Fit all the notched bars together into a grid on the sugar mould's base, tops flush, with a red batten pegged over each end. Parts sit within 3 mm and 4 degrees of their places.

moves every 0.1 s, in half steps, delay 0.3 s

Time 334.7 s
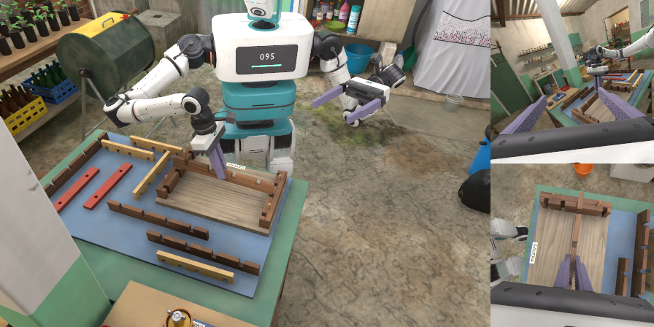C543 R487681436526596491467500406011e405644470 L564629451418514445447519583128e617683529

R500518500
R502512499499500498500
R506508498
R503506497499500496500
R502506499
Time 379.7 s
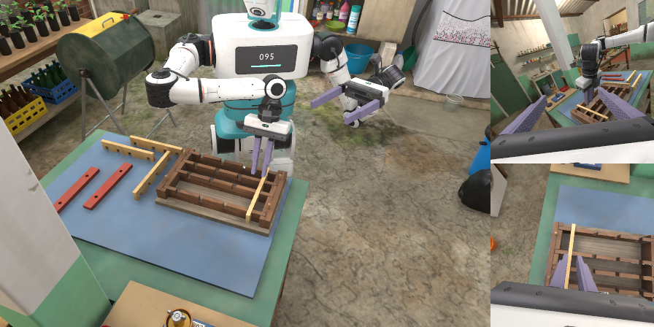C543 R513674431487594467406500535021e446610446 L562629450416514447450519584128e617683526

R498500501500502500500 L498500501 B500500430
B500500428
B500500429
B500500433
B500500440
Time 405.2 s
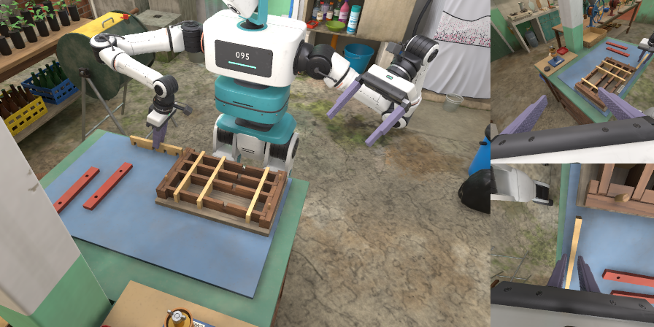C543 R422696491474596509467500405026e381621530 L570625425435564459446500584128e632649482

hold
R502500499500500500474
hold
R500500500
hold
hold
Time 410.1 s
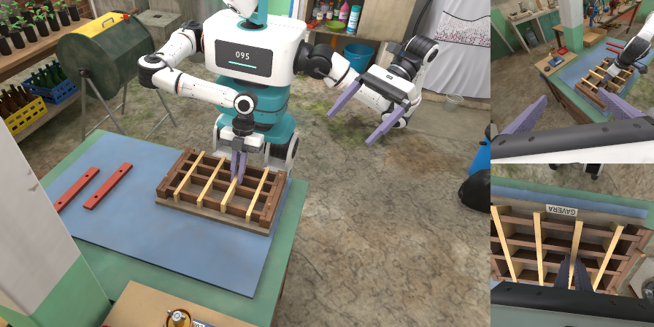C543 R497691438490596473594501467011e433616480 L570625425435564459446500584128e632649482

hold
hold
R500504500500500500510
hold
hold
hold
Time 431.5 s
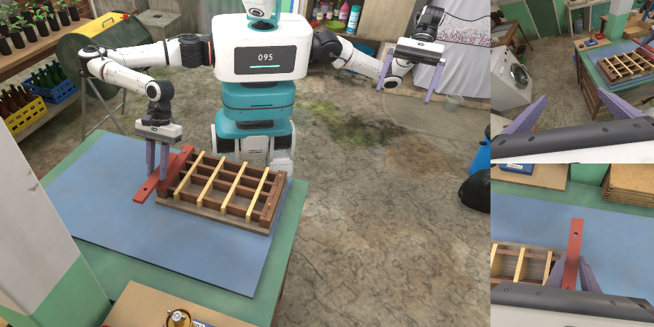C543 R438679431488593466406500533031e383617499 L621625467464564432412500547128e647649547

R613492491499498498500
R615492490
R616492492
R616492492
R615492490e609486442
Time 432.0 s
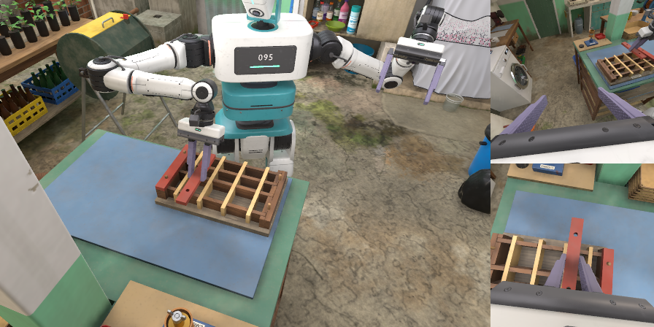C543 R470677429488593466405500533031e402612469 L621625467464564432412500547128e647649547

R615492490
R616492492
R614496493
R608500492
R591506492
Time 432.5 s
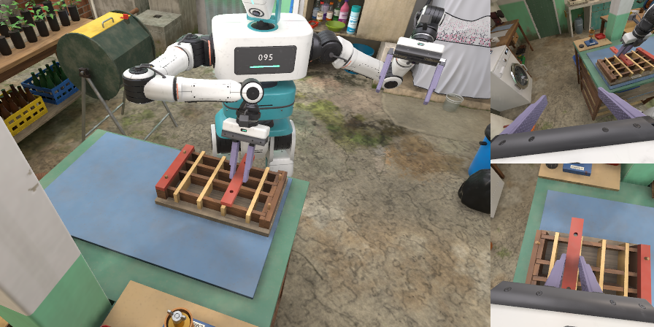C543 R502675426488593466406500533031e432610450 L621625467464564432412500547128e647649547

R568512492
R536524495
R510530499
R500520500
hold
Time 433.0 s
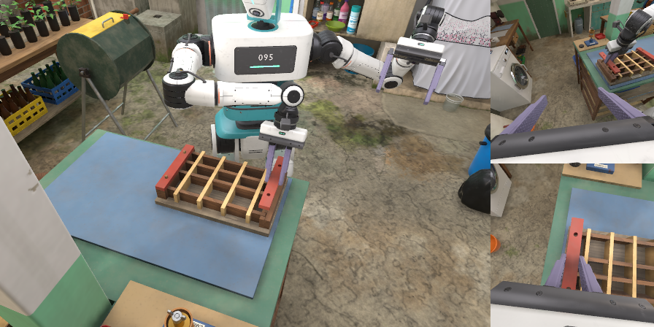C543 R527676424488593466405500533031e459611446 L621626467464564432412500547128e647649547

hold
R500500500
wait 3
R500504500
R499510498501502502500
R499512498
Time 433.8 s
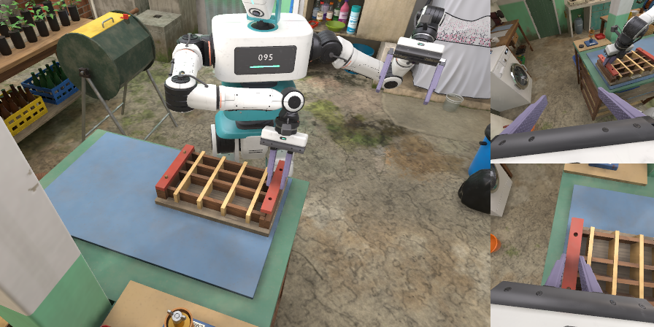C543 R527680424489593466405500532031e460613446 L621625467464564432412500547128e647649547

R499510498
R500510500
R500510500
R500510500
R500512500
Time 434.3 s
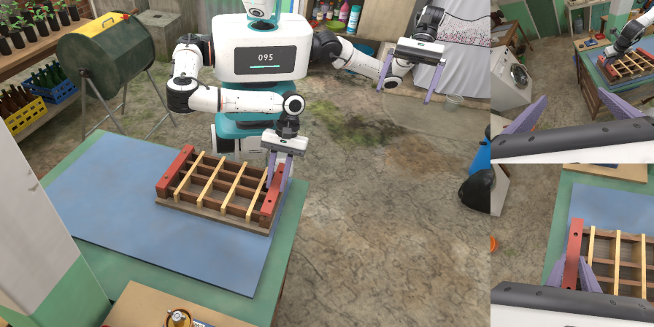C543 R527683424488593466406499533031e460614446 L621625467464564432412500547128e647649547

R500512500
R500510500
R500510500
R500512500
R500510500
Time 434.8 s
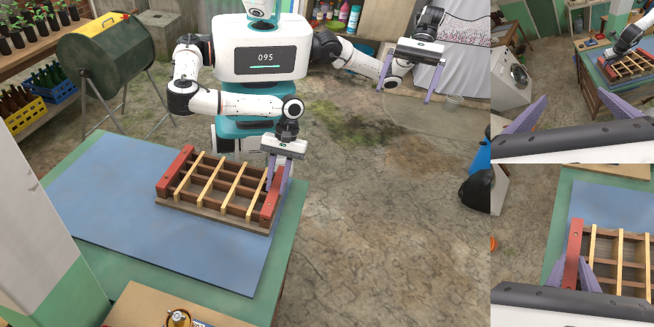C543 R527686424488593466406500533031e460616446 L621625467464564432412500547128e647649547

hold
hold
R500504500500500500510
hold
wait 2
R500502500
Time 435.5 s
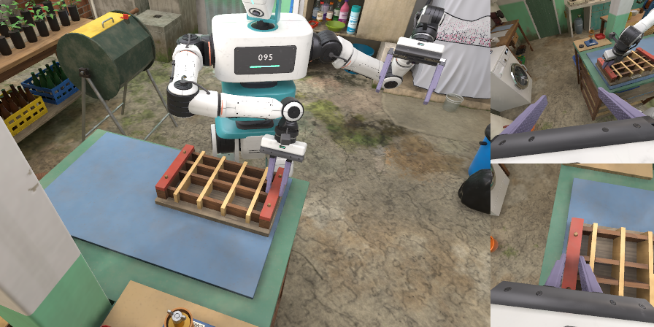C543 R527688424488593466406500533031e460617446 L621625467464564432412500547128e647649547

hold
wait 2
R500470500
R500438500500500500540
R500412500500500500540
R500396500500500500540
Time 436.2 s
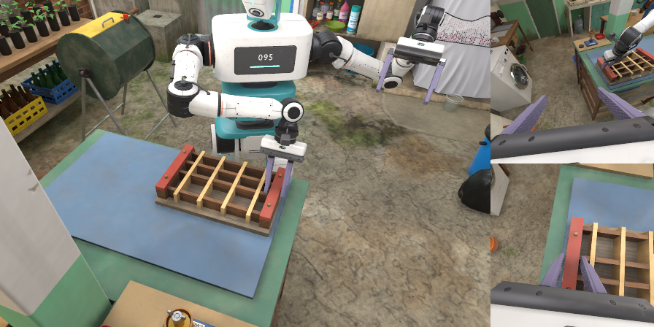C543 R527688424488593466406500533041e460617446 L621625467464564432412500547128e647649547

R500390500500500500540e501430510
R498396501501500502540e502418516
R500418500501500502540e502436516
R500446500500500500540e502454514
R500474500500500500540e500474508
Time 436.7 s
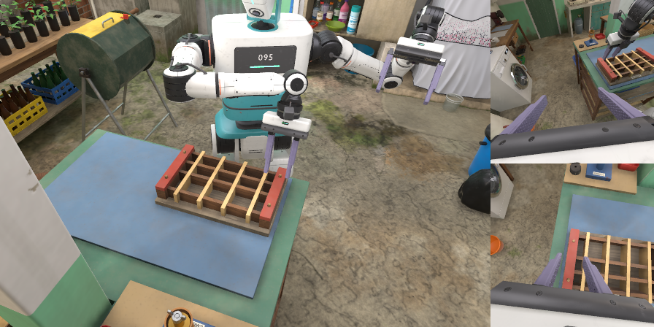C543 R527664424488593466406500533064e460604447 L621625467464564432412500547128e647649547

R499492498500500500532e501488504
Re500500500
hold
hold
hold
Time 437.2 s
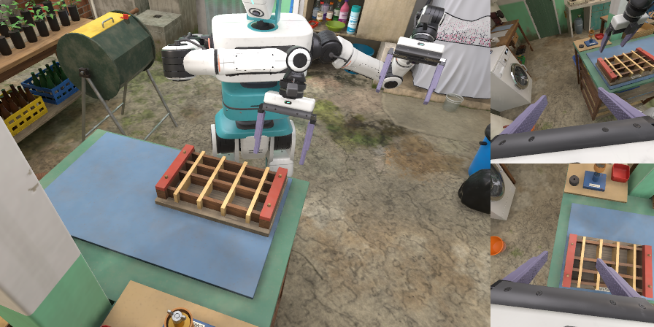C543 R527650424488593466406500533121e460592450 L621625467464564432412500547128e647649547

hold
hold
hold
hold
hold
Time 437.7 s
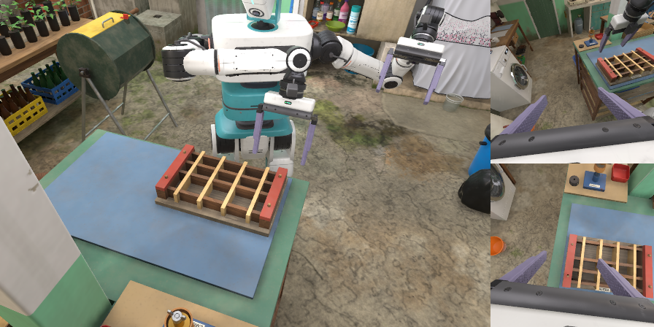C543 R527651424488593466406500533127e460593450 L621625467464564432412500547128e647649547

hold
hold
hold
hold
hold
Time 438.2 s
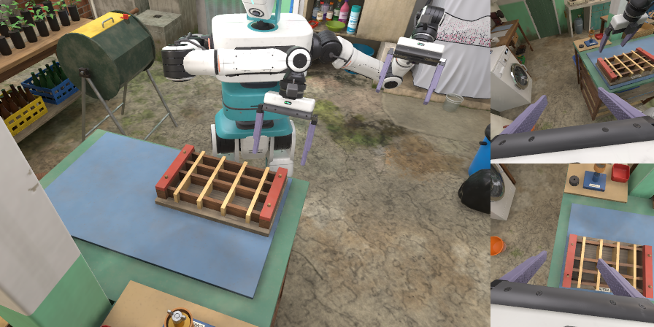C543 R527651424488593466406500533127e460593450 L621625467464564432412500547128e647649547

done
